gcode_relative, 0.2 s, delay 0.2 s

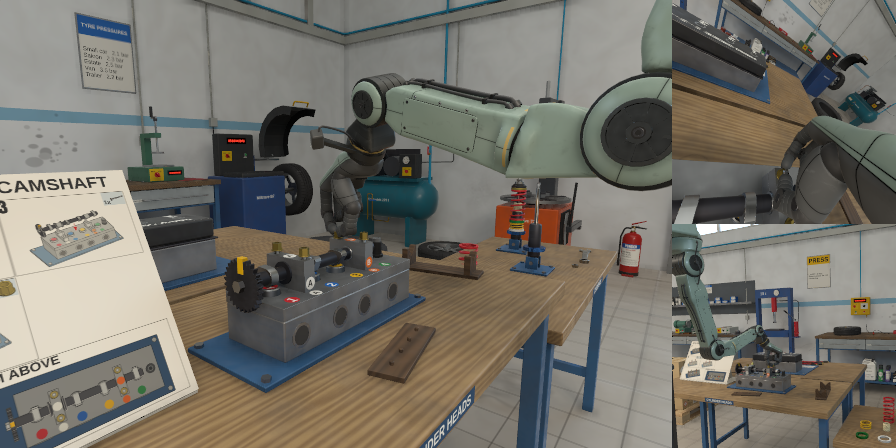R 653 79 983, 1 0 -100, 98 -20 1, 0, tips 20 42 128, 25 68 130, 8 54 76, -13 52 68. Camera 11 483 1138, 84 -52 -17, -53 -85 -1

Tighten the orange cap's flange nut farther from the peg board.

G91 G1 X-0.4 Y-0.4 Z0.0 A-0.1 B-0.1 C-3.3 S0.0
